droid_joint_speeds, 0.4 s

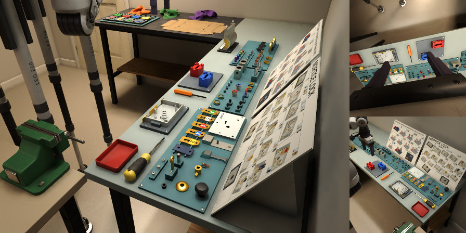R joints -104 111 55 125 52 103 147, 496 163 325, 0 0 -100, 0 100 0, 87. Torso joints 625. Camera 967 -725 529, -36 75 -56, 91 42 -2

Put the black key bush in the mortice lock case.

[0.67, 0.01, 0.12, 0.06, 0.06, -0.13, -0.66, 0.79, -0.002]
